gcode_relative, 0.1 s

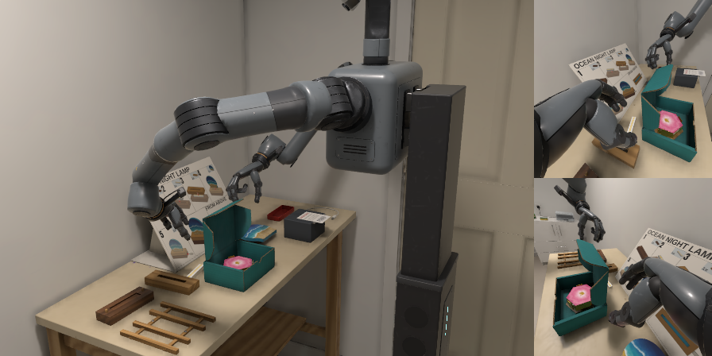R 516 -118 190, -27 44 -86, 70 70 14, 56, tips 17 10 124, 27 83 124, 6 83 124, -13 40 67. L 523 206 198, -25 -45 -86, -72 68 -15, 55, tips 17 -11 123, 27 -82 125, 6 -83 125, -13 -40 67. Base. Camera -368 1287 762, 47 -83 -29, -87 -49 -2

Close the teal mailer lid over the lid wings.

T1 G91 G1 X0.3 Y8.8 Z-3.2 A0.0 B0.0 C0.0 S56.4
T2 G91 G1 X-1.1 Y-9.0 Z-4.4 A0.0 B0.0 C0.0 S55.5
